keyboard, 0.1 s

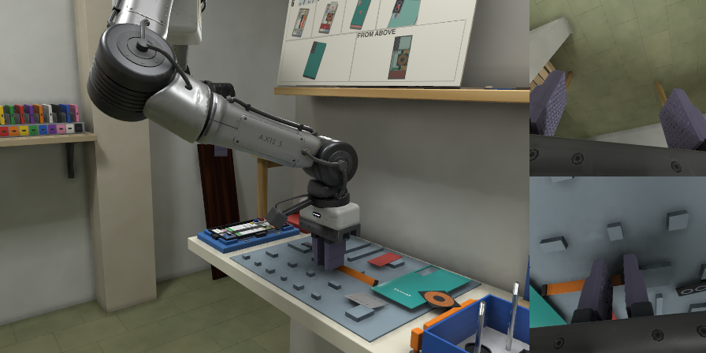R 114 290 696, 5 100 5, -60 0 80, 15. L -138 199 1356, 0 100 0, -11 0 99, 94. Base. Camera 314, 0 21 98, 100 -1 0

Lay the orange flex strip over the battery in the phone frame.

R> d15 r2 w2 l1
